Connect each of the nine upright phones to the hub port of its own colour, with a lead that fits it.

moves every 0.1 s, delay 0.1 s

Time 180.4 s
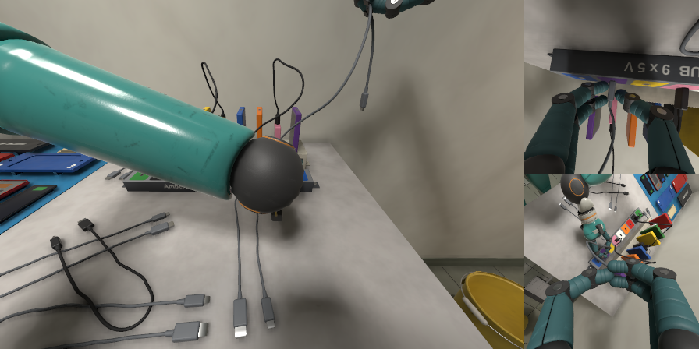C533 R534488328443582500437456565000t500494630i512503631m488504631e606469271 L510553334516549586401507514011t500514644i512487646m488486647e432494282 E500533

Lt500502501
hold
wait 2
L499497496
L498492490i500499500
L499484481
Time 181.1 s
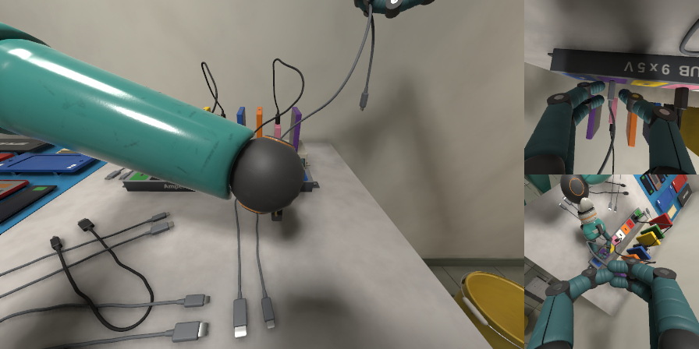C533 R534488328443582500437456565000t500494630i512503631m488504631e606469271 L510553334516549586401507514019t500519645i512483646m488482647e432494282 E500533

L502474472
L507464469499499499500e502485505
L514457473498497497500e511483506
L521454478495494494500e519485506
L527453484493491490500e526488505
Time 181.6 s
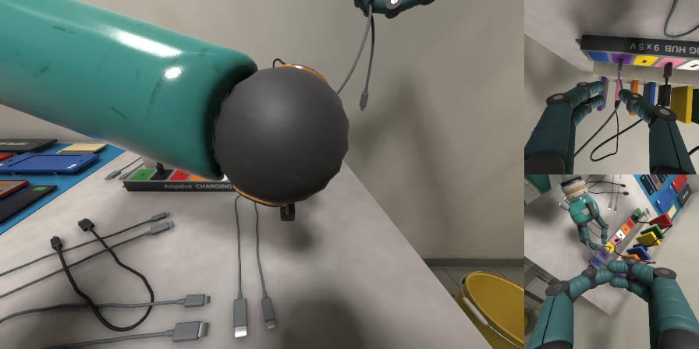C533 R534488328443582500437456565000t500494630i512503631m488504631e607469271 L512537321515550585401509512020t500519645i512482646m488482647e432488284 E500533

L531453488492489488500e532489504
L532452491491488488500e536488502
L530453494491488488500e536486500
L526454499492488488500
L519462503494489490500
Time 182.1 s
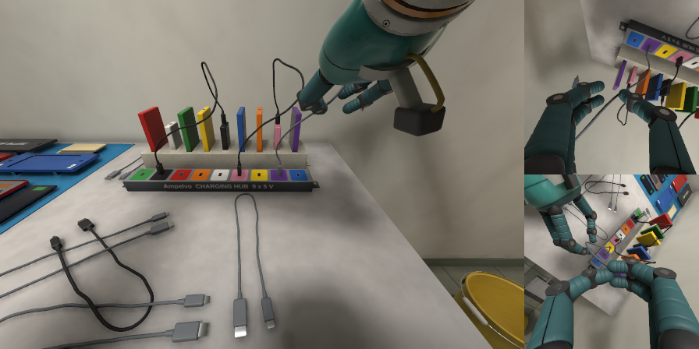C533 R534488328443582500437456565000t500494630i512503631m488504631e606469271 L527512314510560580405529490020t500519645i512482646m488482647e449481286 E500533

L512473505495492493500
L506484505497496496500
hold
hold
hold
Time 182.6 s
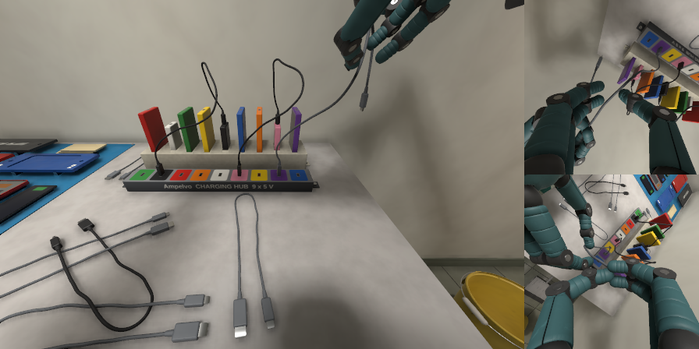C533 R534488328443582500437456565000t500494630i512503631m488504631e606470271 L533499316507565576411538476020t500519645i512482646m488482647e457477285 E500533

L500500500
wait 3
L503504501500499500500t500506500i500494500m500494500
L507508503500498499500
L513514506500497498500t500505500
L516518510501497497500
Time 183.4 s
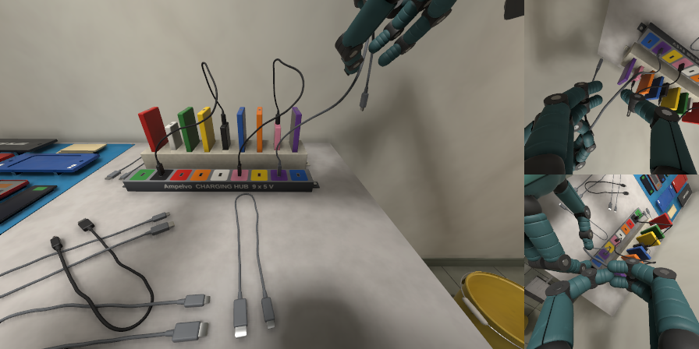C533 R534488328443582500437456565000t500494630i512503631m488504631e607469271 L535501316507565576411539475028t500523645i512478646m488478647e458477285 E500533

L517522516500496496500
L515523522500496495500
R500500500500500501500 L511519525500496496500
L506514525501497497500
L503508520501498497500
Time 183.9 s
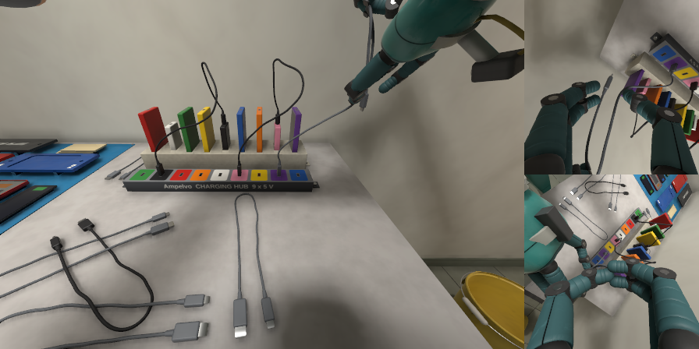C533 R534488328443582500438456565000t500494630i512503631m488504631e607470271 L543511326505564576416544469032t500525645i512476646m488476647e465482282 E500533

L501504514500499498500
L500501507
hold
hold
hold
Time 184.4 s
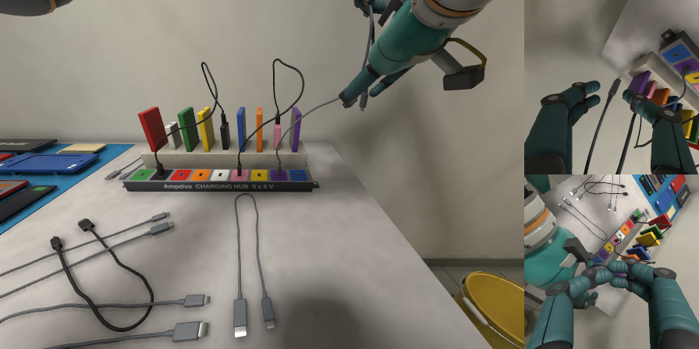C533 R534488328442582500438456565000t500494630i512503631m488504631e607470271 L544513332506564577418547467032t500525645i512476646m488476647e466483281 E500533

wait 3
L500499497t500495500i500504500m500505500
L500498495
L500498496t500495500i500504500m500505500
Lt500495500i500504500m500506500
Lt500495500i500504500m500506500
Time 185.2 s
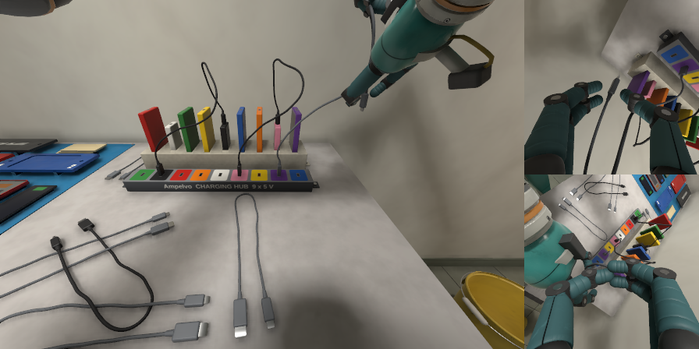C533 R534488328442582500438456565000t500494630i512503631m488504631e607470271 L544513331506564577418547467023t500520645i512480646m488481647e466483281 E500533

Lt500495500i500504500m500506500
Lt500495500i500504500m500506500
Lt500495500i500504500m500506500
Lt500495500i500504500m500506500
Lt500495500i500504500m500506500
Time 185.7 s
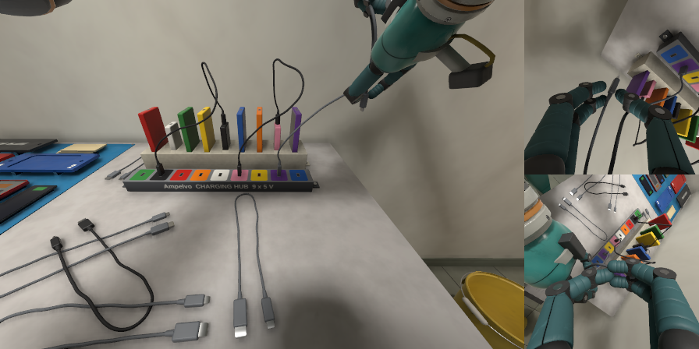C533 R534488328442582500438456565000t500494630i512503631m488504631e607470271 L543513331506564577418547467009t500513646i512485646m488489647e466483281 E500533

Lt500495500i500504500m500506500
Lt500495500i500504500m500506499
Lt500499500i500501500m500504499
Lt500487494i500510496m500510495
Lt500476485i500520491m500519490
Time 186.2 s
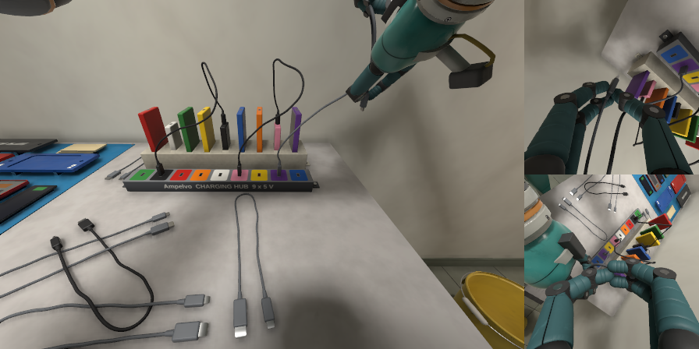C533 R534488328442582500438456565000t500494630i512503631m488504631e607470271 L544513331506564577418547467000t500508646i512489647m488497647e466483281 E500533

Lt500468478i500526486m500524485
Lt500470479
hold
Lm500520488
hold
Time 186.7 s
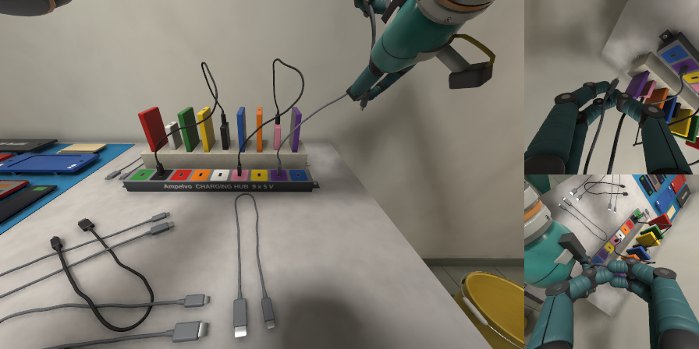C533 R534488328442582500438456565000t500494630i512503631m488504631e607470271 L544513331506564577418547467000t500504644i512490646m488502644e466483281 E500533

hold
Rt500504496i500499497m500497497
Rt500495498i500507499m500506498
Rt500489499i500512500m500511499
Rt500488502i500513501m500512501
Rt500493501i500508501m500508501
Rm500503500
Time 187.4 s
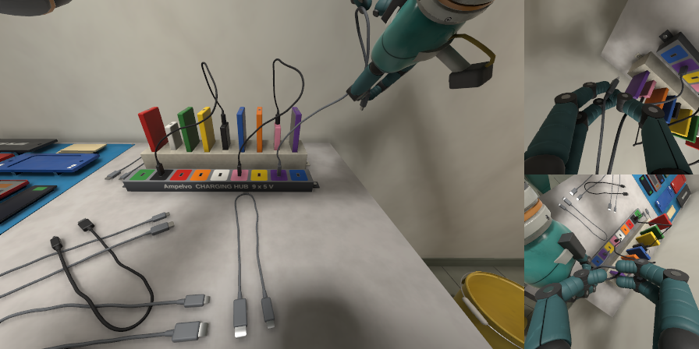C533 R534488328442582500438456565013t500484630i512514630m488514630e607470271 L544513331506564577418547467000t500504644i512490646m488502644e466483281 E500533

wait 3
R501499500
R505494500501499499500
R511489500502497499500 L499500500
R517483499506491497500 L495499500
R521480498511483495500 L490499500499499500500
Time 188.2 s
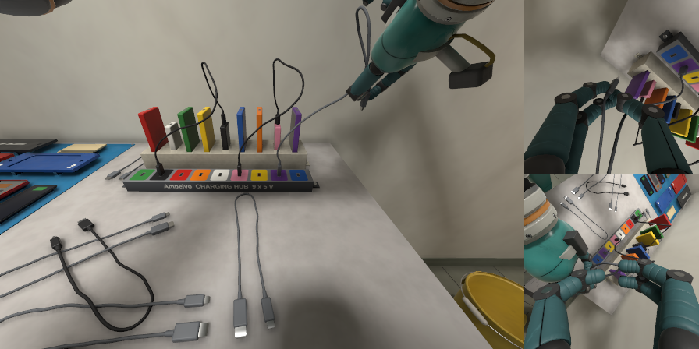C533 R536486328443582500436455563016t500483629i512516631m488516630e607468271 L543513331506564577418547467000t500504644i512490646m488502644e466483281 E500533

R521481497515476493500 L481499501498499500500e482499506
R521484495518470491500 L473498502497499500500e474499507
R521488492518467490500 L466497506497499500500e469500507
R520490489517466490500e507483493 L465496510497499500500
R520495487516466490500e510482490 L469498518496498500500
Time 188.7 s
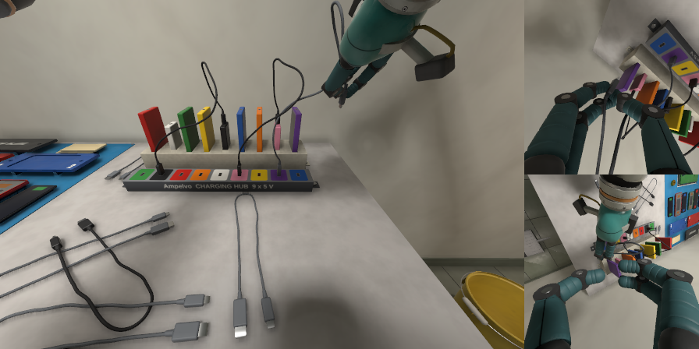C533 R548476326454589500412455514016t500483629i512516631m488516630e608462270 L532512332505566575418546464000t500504644i512490646m488502644e455483284 E500533

R520496486515465490500e512480487 L475498527496498500500
R520497485513466490500e512480486 L484498534497499500500
R518500486510468491500e511484487 L491501538497499500500
R514499489507475493500e507490491 L497503540
R509499493505483496500e504493494 L499506538499500500500
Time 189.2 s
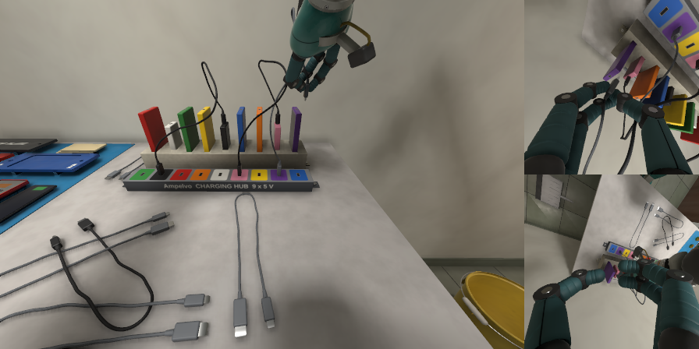C533 R559475319471596500417475450016t500483629i512516631m488516630e615452263 L520511347503571570419543459000t500504644i512490646m488502644e448481286 E500533

R504500497502492498500e502496496 L499510531
L500512523
L500513514500500500500
R500500500500500500500 L500510507
L500506502
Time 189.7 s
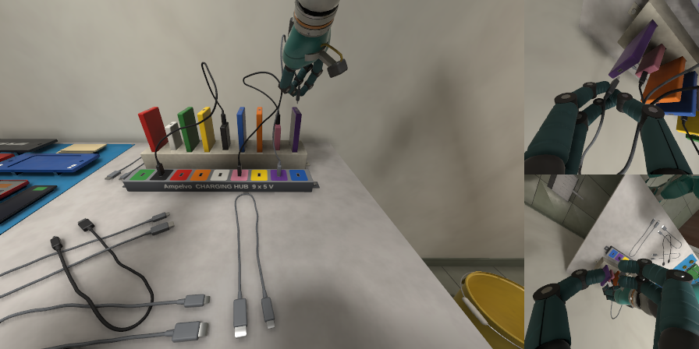C533 R561475317474597500425480436016t500483629i512516631m488516630e616450261 L520517362502572569419542458000t500504644i512490646m488502644e454481285 E500533

hold
hold
hold
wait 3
L500501501500501498500
L500503502501502497500
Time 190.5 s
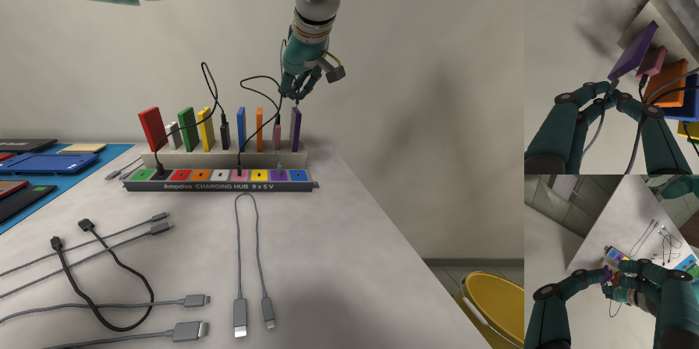C533 R561475317474597500426480436016t500483629i512516631m488516630e616450261 L520518362502572569419542459000t500504644i512490646m488502644e454481285 E500533

L500505501
L500506500
L500505500500502499500
L499505500500503499500
L498504500
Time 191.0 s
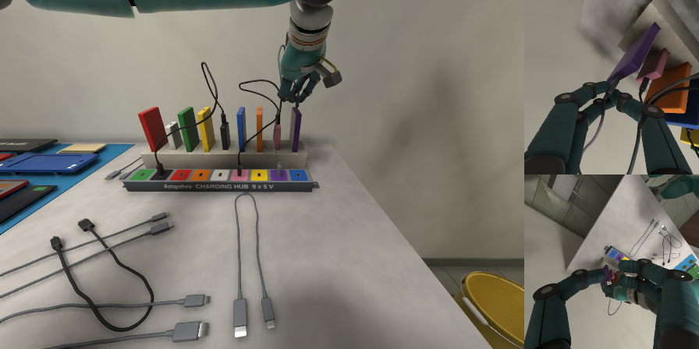C533 R561475317474597500426480436016t500483629i512516631m488516630e616450261 L520520363507571570420545461000t500504644i512490646m488502644e451483285 E500533

hold
hold
hold
hold
hold
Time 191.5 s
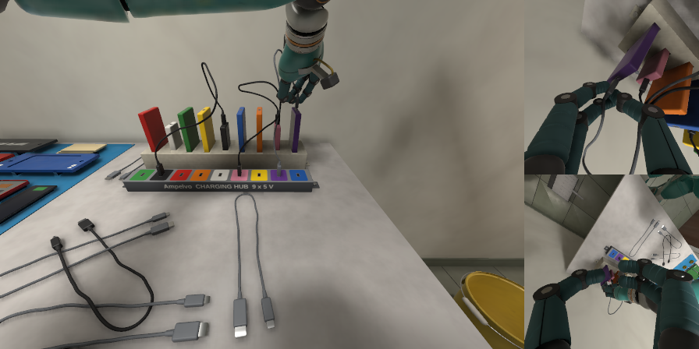C533 R561475317474597500426480436016t500483629i512516631m488516630e616450261 L520520363508571570419546463000t500504644i512490646m488502644e450484285 E500533

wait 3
L498506501500501499500
L497509501500502497500t500470477i500528484m500522485
L496511500499503497500t500469477i500529484m500523485
L496513500499503497500
L496514501500503498500
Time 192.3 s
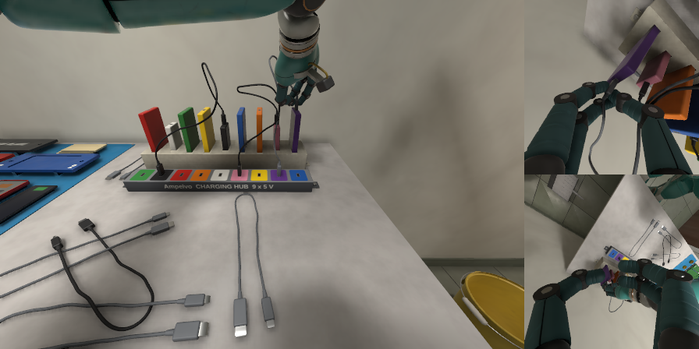C533 R561475317474597500426480436016t500483629i512516631m488516630e616450261 L520522363514570570420550466000t500502643i512489646m488503644e447486285 E500533

R500500501 L496515501499502498500
L496514501
L497512501
L500505501499497503500
L502498501499495505500
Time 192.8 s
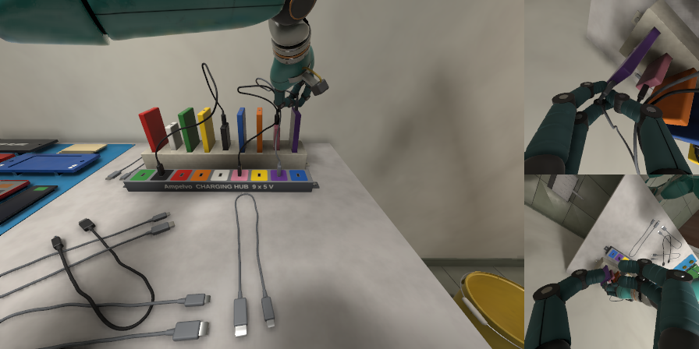C533 R561475317474597500425480436016t500483629i512516631m488516630e616451261 L519523363518570569421553468000t500499642i512487647m488503644e444488285 E500533

L502498501499496504500
hold
L500499500
L500499500
hold
